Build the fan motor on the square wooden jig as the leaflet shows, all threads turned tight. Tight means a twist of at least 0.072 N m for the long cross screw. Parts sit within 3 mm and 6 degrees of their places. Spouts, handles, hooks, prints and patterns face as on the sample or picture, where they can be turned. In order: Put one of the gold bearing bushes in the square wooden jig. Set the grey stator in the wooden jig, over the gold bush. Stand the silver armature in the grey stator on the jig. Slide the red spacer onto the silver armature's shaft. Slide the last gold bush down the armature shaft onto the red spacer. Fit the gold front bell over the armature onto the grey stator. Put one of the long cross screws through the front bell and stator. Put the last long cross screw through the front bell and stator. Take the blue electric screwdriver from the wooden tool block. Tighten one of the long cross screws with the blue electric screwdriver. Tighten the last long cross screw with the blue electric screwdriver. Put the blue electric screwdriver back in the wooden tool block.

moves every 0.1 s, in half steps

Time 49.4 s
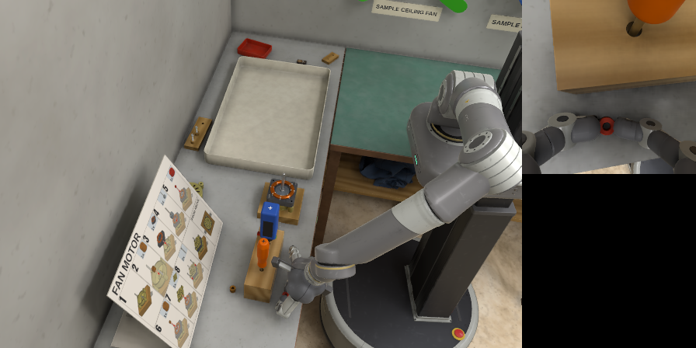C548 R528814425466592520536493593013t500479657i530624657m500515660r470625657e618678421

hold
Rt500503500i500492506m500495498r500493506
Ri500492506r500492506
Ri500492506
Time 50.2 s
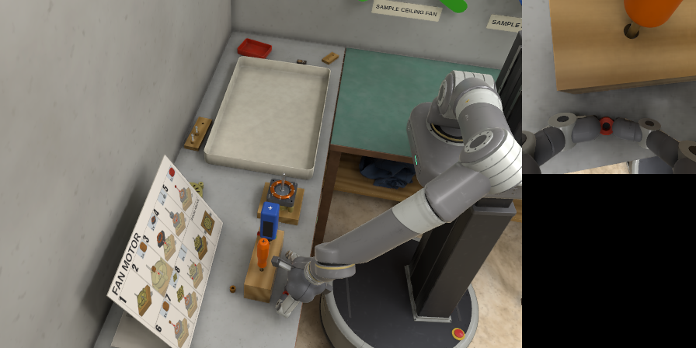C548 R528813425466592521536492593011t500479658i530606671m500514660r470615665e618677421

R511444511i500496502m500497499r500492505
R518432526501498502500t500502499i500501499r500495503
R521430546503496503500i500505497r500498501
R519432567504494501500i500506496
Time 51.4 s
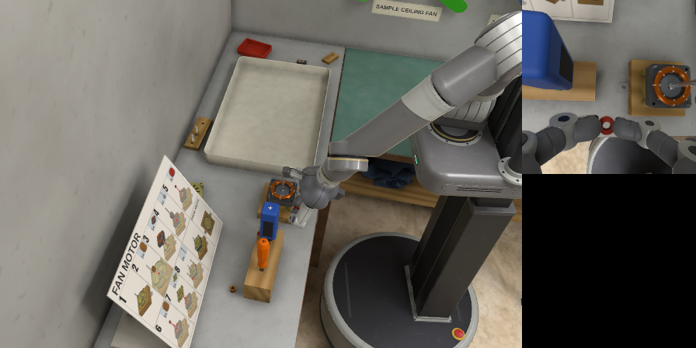C548 R533775470465592518521489597010t500480658i530602673m500514660r470602673e618634455

R475468594499492496500
R472474593498492501500
R476482592499492502500
R483492580499492502500e468480571
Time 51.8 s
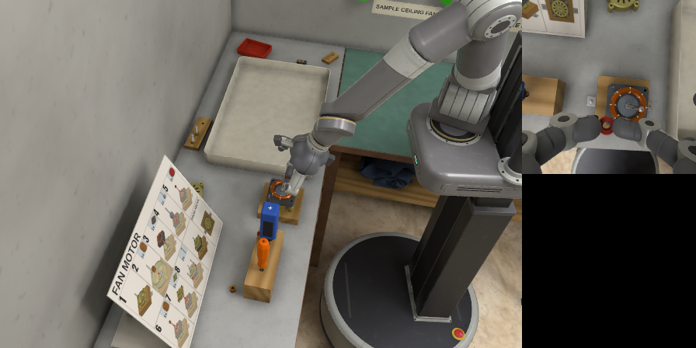C548 R527769491464592514514491599010t500480658i530601673m500514660r470601673e610625474

R488504560497496503500i500499501r500499501e470490556
R493514543497496503500e469496544
R497520528e469500531
R499524513t500503499i500501499m500495498r500501499
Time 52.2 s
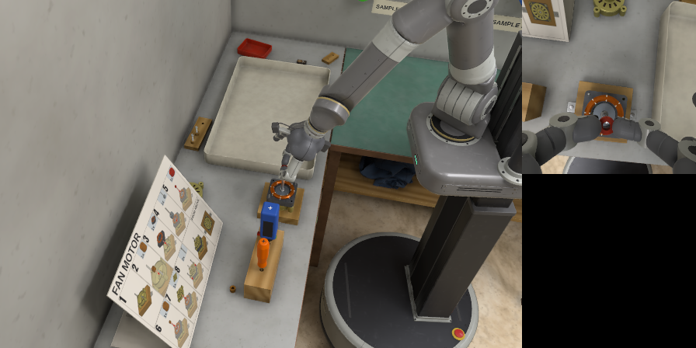C548 R526772502462592511511493599010t500480658i530600674m500514660r470600674e603624484

R501518502t500502499i500504498m500496499r500504498
Ri500507496r500507496
Ri500507496m500496498r500507496
Ri500505497r500505497
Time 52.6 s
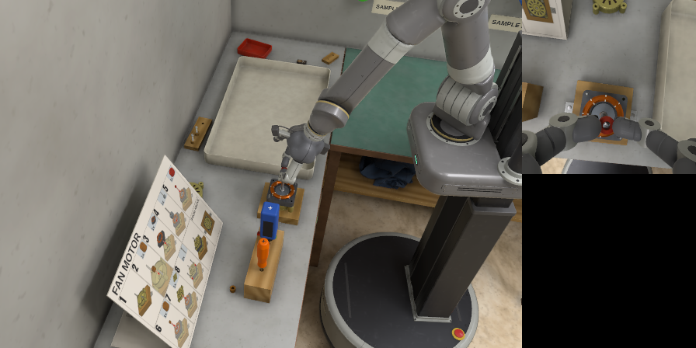C548 R526774502462592511511493599011t500480658i530606671m500514661r470606671e600625485

hold
R500504500i500502498r500503498
R500510500
R500512500
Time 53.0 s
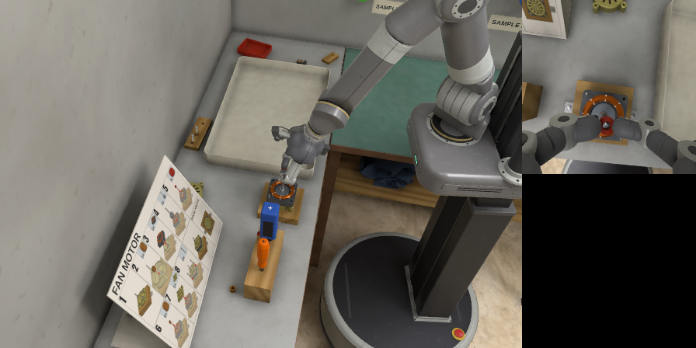C548 R526775502462592511511493599011t500480658i530609668m500514661r470610668e599625485

R500512500
R500512500
R502514499
R501518502
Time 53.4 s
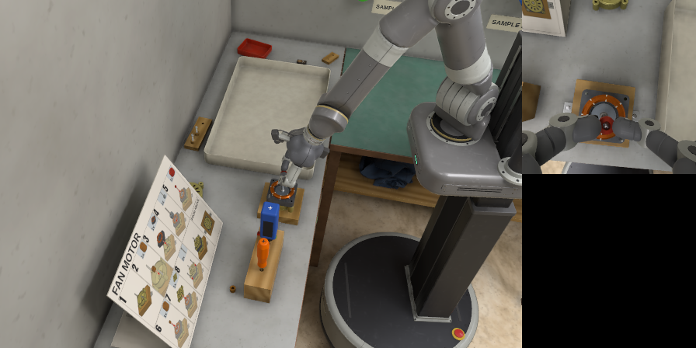C548 R526778502462592511511493599011t500480658i530609668m500514661r470610668e596626486

R500526500
R500534500
R500542500
R500540500
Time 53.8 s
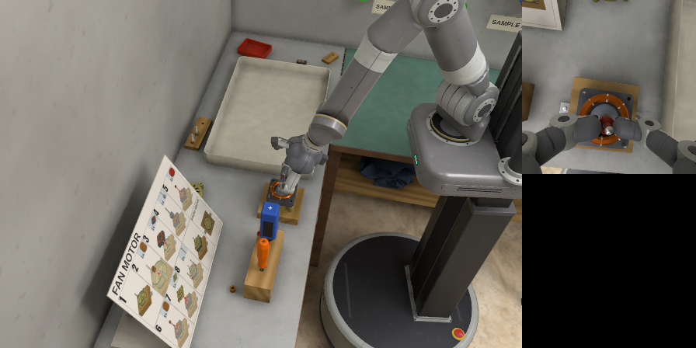C548 R526786502462592511511492599011t500480658i530609668m500514661r470610668e588630488

R500536500
R500528500
R500522500
R502512499
